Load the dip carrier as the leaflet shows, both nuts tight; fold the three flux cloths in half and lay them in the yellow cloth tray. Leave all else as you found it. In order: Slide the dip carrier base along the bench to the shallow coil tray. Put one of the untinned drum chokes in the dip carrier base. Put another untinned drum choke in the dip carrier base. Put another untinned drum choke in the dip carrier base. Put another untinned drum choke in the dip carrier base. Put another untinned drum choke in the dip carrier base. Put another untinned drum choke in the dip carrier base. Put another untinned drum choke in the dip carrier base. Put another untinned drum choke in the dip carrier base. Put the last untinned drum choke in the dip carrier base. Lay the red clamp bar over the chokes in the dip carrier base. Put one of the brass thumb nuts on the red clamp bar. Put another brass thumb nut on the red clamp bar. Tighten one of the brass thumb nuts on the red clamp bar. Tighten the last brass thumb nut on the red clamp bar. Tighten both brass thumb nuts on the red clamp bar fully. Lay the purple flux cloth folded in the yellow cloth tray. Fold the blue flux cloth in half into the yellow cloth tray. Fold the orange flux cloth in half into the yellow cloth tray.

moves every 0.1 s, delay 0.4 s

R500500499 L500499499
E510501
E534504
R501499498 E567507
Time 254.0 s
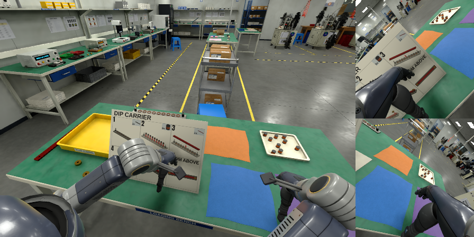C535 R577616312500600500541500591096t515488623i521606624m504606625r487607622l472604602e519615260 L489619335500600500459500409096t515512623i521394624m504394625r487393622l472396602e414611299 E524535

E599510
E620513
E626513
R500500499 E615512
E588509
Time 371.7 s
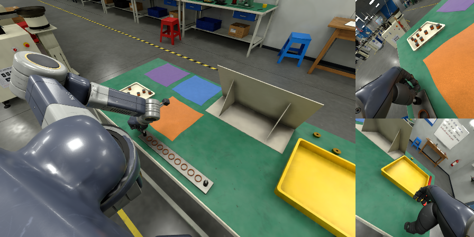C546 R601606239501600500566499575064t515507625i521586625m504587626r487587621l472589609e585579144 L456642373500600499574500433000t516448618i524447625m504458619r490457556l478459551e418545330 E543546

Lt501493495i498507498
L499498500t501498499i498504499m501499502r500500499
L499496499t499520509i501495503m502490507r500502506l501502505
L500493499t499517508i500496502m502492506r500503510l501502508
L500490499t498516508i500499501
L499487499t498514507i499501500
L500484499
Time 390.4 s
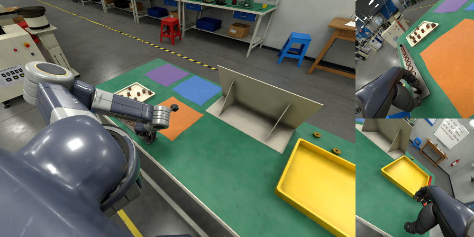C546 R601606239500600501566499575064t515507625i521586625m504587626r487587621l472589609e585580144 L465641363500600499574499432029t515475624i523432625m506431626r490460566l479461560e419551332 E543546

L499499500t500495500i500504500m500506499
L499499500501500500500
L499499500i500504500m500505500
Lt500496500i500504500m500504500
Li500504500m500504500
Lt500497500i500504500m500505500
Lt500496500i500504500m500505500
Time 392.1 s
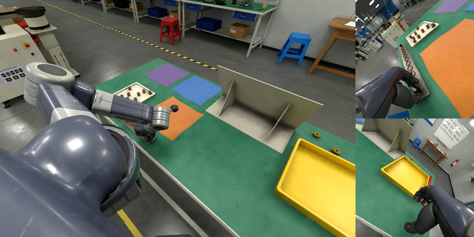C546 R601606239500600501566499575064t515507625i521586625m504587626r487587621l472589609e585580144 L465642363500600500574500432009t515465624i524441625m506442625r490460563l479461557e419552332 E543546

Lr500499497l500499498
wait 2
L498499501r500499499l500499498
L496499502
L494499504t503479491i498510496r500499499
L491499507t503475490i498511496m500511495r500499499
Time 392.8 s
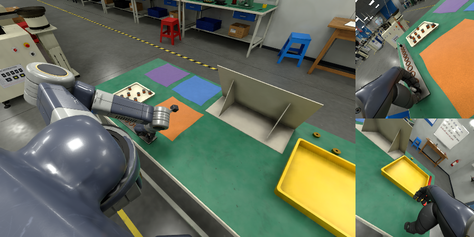C546 R601606239500600501566499575064t515507625i521586625m504587626r487587621l472589609e585580144 L465642363500600500574500432009t515465624i524441625m506442625r490459557l478459552e419552332 E543546

L488499510t504471487i498511495
L485499512t505467485
L482499514t505467486i498508497
L480499515t504466486i498508497m499509495e497494495
L479500516
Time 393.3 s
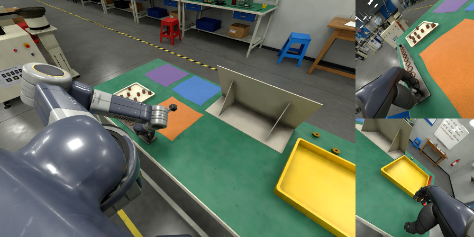C546 R601606239500600501566499575064t515507625i521586625m504587626r487587621l472589609e584580144 L463642365501600499573499432009t514469624i523444624m506445624r490458556l478458551e417551331 E543546

L478500515m500506496
L478500515
L477500516
L479500515m500504498
L477500517
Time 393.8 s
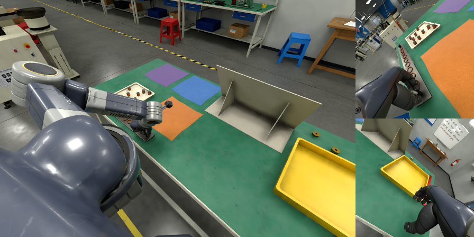C546 R601606239500600501566499575064t515507625i521586625m504587626r487587621l472589609e584579145 L459641369502600499573498431009t514474625i522448623m505451621r490457556l478458551e415549329 E543546

L479501516e498496497
L479500515
L478500516
L478501515
L477501515
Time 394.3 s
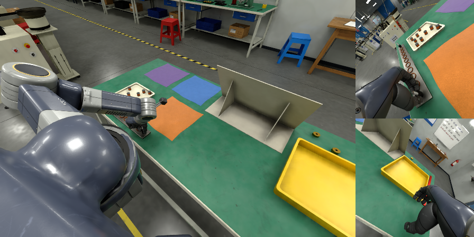C546 R601606239500600501566499575064t515507625i521586625m504587626r487587621l472589609e585579145 L453641374502600499573498431010t515475625i522449622m506452620r490457556l478458551e412549327 E543546

L478501515
L477500516
L477501515e499497498
L477501515
L477501515
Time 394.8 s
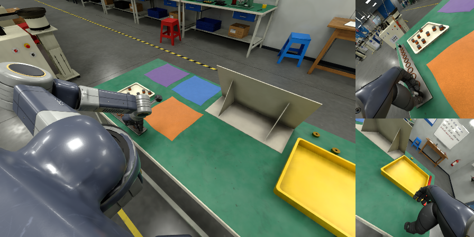C546 R601606239500600501566499575064t515507625i521586625m504587626r487587621l472589609e584579145 L448641379502600499573498432010t515476626i522450622m506452620r490457556l478458551e411548325 E543546

L478501515
L477500515
L478501514
L480501512
L483501510
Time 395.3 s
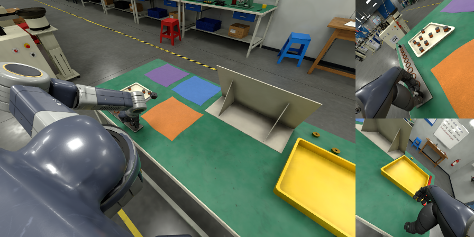C546 R601606240500600501566499575064t515507625i521586625m504587626r487587621l472589609e584580145 L442641384502600499573498431010t515476626i522450622m506453620r490457556l478458551e410547324 E543546

L484501509
hold
L487501506
hold
hold
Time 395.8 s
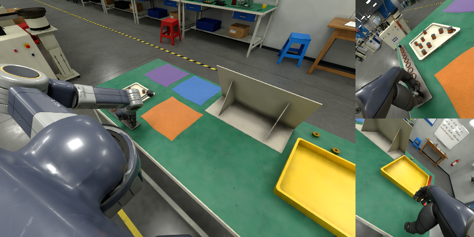C546 R601606239500600501566499575064t515507625i521586625m504587626r487587621l472589609e584580145 L438641388502600499573498432010t515476626i522450622m506452620r490457556l478458551e409548323 E543546

L492501502501498502500t502470491i499504498m500502499
L494501500t500490498i500502499m500501499
L496501499501499502500t500502500i500501499m500500499
L498502498t500504500i500499500m500499500
L501502496500499501500t500504500i500498500m500497500e504497504
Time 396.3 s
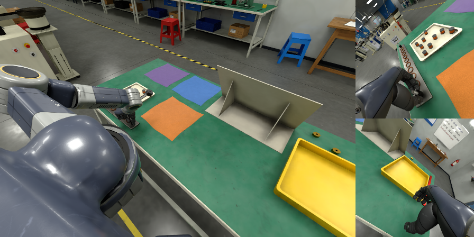C546 R601606239500600501566499575064t515507625i521586625m504587626r487587621l472589609e585580145 L437641388501600500573499432009t515474625i522448623m506451621r490457556l478458551e410548323 E543546

L503500495500500501500t500504499i500496500m500496500e504497504
L503499497500500501500t500507499i501484502m500483503r500500503l500501504
Li501479502m500479504r500501504l500501503
Lt500502500i501481502m500482504r500502507l501502506
Lt500499500i500492501m500490502r500501504l500500503
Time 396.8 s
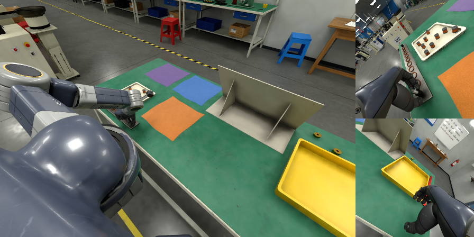C546 R601606239501600500566499575064t515507625i521586625m504587626r487587621l472589609e585579144 L437642387499600501575501433016t515478625i522445623m506449621r490457556l478458551e411547323 E543546

Li500499500r499500504l500499503
Li500502500r500500502l500500502
Lt500499500m500499500r500500502
Lr500500502
L500498499r500500502l501500501
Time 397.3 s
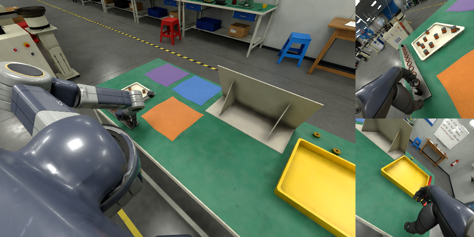C546 R601606239500600500566499575064t515507625i521586625m504587626r487587621l472589609e585580144 L438642387498600501575502433043t515483625i523423626m506426625r490459563l478460556e412547324 E543546

L501493498r500501501l501500501
L502487497500501499500
L504479496l500501501
L507473495
L515471494500500499500e504481498
L524471494e505486501
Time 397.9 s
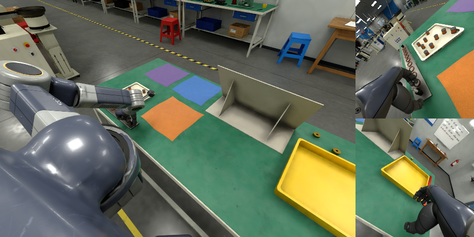C546 R601606239500600500566499575064t515507625i521586625m504587626r487587621l472589609e585580144 L438640387498600501574502433042t515482625i523425625m506425625r490460566l479460559e412547323 E543546

L532474493499501499500e505497505
L536479493e509501511
L535483493500503500500e511502513
L533486492500505500500e508507511
L528490491500510500500e503508506
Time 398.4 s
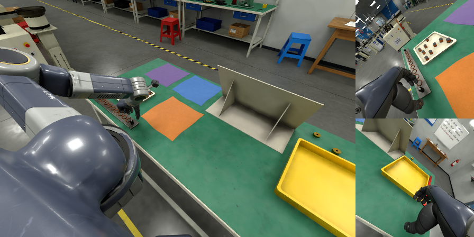C546 R601606239501600500566499575064t515507625i521586625m504587626r487587621l472589609e585579144 L447625384500600501574501433042t515482625i523425625m506425625r490460566l479461560e412538321 E543546

L524495491500514500500e500503502
L522497491500515500500e502499502
L522497491500515500500e503497502
L523496491500515499500e502497501
L522497491500515499500e502498501
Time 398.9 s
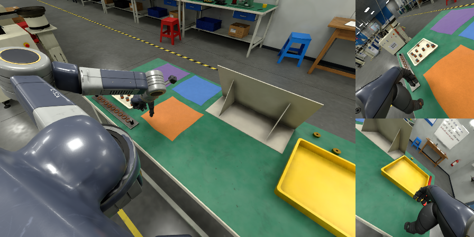C546 R601606239500600500566499575064t515507625i521586625m504587626r487587621l472589609e585580144 L465618380500600500565500424042t515482625i523425625m506425625r490460566l479461560e416541326 E543546

L522497491500515500500e504498503
L522497491500516500500e504499503
L522496491500516500500e502498502
L522496490500515499500
L522497490500515499500e501507503
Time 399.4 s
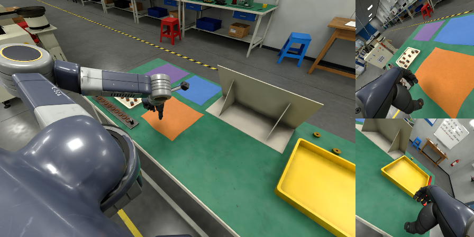C546 R601606239500600501566499575064t515507625i521586625m504587626r487587621l472589609e585579144 L477616375500600500541500409042t515482625i523425625m506425625r490460566l479461560e417539327 E543546

L522497491500515500500e500515505
L522497492500515500500
L522497491500515500500
L522497489500515499500
L519496487500515499500
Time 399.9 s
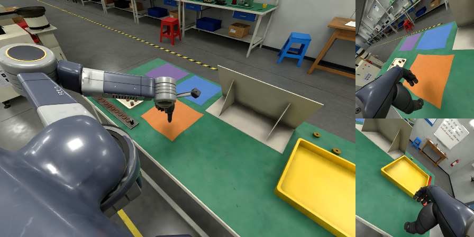C546 R601606239500600501566499575064t515507625i521586625m504587626r487587621l472589609e585579144 L490615371500600500512500401042t515482625i523425625m506425625r490460566l479461560e418540329 E543546

L514495480500515500500e499495498
L509493472500515500500e496493494
L507493469500515500500e492494492
L506493468500516500500e493494491
L507493468500516500500e492494492
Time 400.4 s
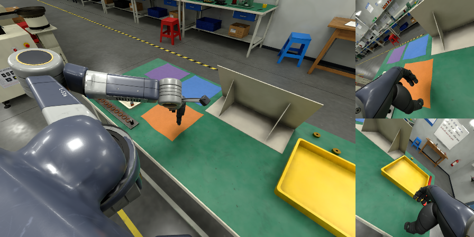C546 R601606239500600501566499575064t515507625i521586625m504587626r487587621l472589609e585580144 L501613365500600500483500401042t515482625i523425625m506425625r490460566l479461560e420543331 E543546

L507493469500515499500e493506494
L507493469500515499500e491513495
L506494469500515500500e493507496
L505494472500513500500
L505495477499510500500
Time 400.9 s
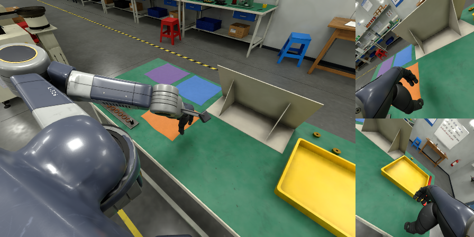C546 R601606239500600500566499575064t515507625i521586625m504587626r487587621l472589609e585579144 L506609348500600500455500411042t515482625i523425625m506425625r490460566l479461560e417540327 E543546

L503496483499508500500
L502497488500506500500
hold
hold
hold
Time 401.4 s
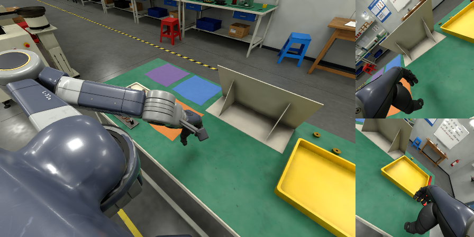C546 R601606239500600501566499575064t515507625i521586625m504587626r487587621l472589609e585579144 L509606334500600500435500424042t515482625i523425625m506425625r490460566l479461560e414542326 E543546

E492500
E469498
E436496
E404494
E384492
E381492
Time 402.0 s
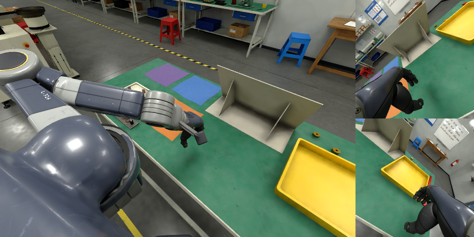C546 R601606240500600501565499576064t515507625i521586625m504587626r487587621l472589609e586579145 L509606332500600500433500426042t515482625i523425625m506425625r490460566l479461560e414542325 E543546

E395493
E426495
hold
hold
hold
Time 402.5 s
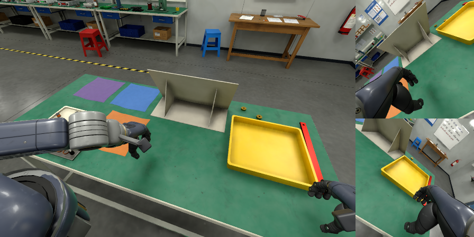C544 R585606286500600501523499597064t515507625i521586625m504587626r487587621l472589609e616580195 L461606325500600500475500403042t515482625i523425625m506425625r490460566l479461560e380542274 E515544

hold
hold
hold
hold
Le499505500
